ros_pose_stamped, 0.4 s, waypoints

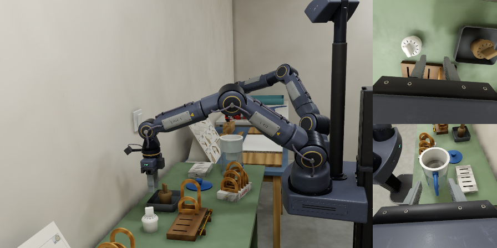R 470 -347 271, -9 81 -58, 99 11 0, 56. L 600 383 136, 0 0 -100, 14 -99 0, 36. Base. Camera -6 1495 628, 38 -91 -20, -93 -37 -5
right_pose: {position: {x: 0.4703, y: -0.3467, z: 0.2708}, orientation: {x: -0.593, y: -0.661, z: -0.308, w: 0.342}}
right_gripper: {position: 0.0557}
left_pose: {position: {x: 0.6005, y: 0.3829, z: 0.1359}, orientation: {x: 0.998, y: 0.069, z: 0.001, w: 0.000}}
left_gripper: {position: 0.0364}
base: {forward: 0.0000, left: 0.0000, turn_left: 0.000}

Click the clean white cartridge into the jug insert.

right_pose: {position: {x: 0.4704, y: -0.3467, z: 0.2707}, orientation: {x: -0.593, y: -0.661, z: -0.308, w: 0.342}}
left_pose: {position: {x: 0.5873, y: 0.4547, z: 0.1257}, orientation: {x: 0.964, y: 0.267, z: -0.001, w: 0.001}}
